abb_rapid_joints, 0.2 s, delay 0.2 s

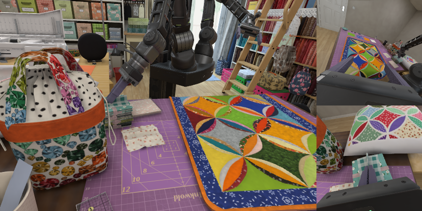R joints 42 2 -35 121 99 -30 115, 55 -711 92, -34 -55 -76, -85 53 0, 2. L joints 0 -20 -9 145 58 58 73, 352 49 281, 28 -89 -36, -91 -36 21, 110. Torso joints 512. Camera 529 -1100 375, -49 74 -46, 82 57 5
T_ROB_R: MoveAbsJ [41.8,2.3,-34.7,121.3,98.5,-30.4,115.3], vmax, fine, tool0;
T_ROB_R: g_MoveTo 2.3;
T_ROB_L: MoveAbsJ [0.2,-19.7,-8.7,145.4,57.7,57.7,73.2], vmax, fine, tool0;
T_ROB_L: g_MoveTo 110.0;
Set_torso [511.8];

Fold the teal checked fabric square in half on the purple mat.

T_ROB_R: MoveAbsJ [40.1,-4.1,-33.1,119.2,106.9,-36.7,103.6], vmax, fine, tool0;
T_ROB_R: g_MoveTo 0.0;
